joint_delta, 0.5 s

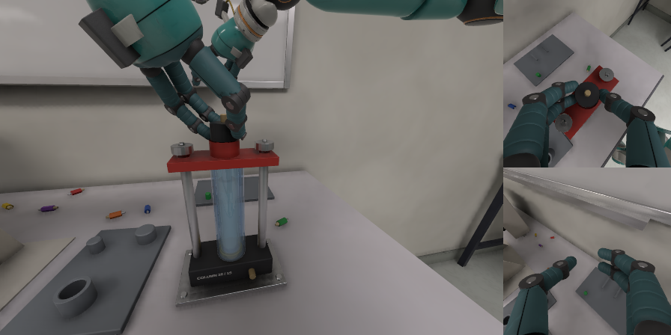R joints 72 87 -50 118 54 -51 145, 591 -286 1104, 83 15 -53, 17 -98 0, 31, tips 0 -24 145, 12 24 147, -12 24 146. L joints 114 33 -85 108 88 -41 113, 370 -184 1029, 9 -61 -78, -99 -15 0, 28, tips 0 24 145, 12 -20 147, -12 -22 146. Torso joints 470. Base. Head -42 21. Camera 177 -62 1059, 70 -62 -36, -67 -75 0

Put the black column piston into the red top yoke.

R501501501501501500500499t500500500i500500500m500500500 L500499499500500499501513t500508500i500492500m500492500 B500500500 E501500
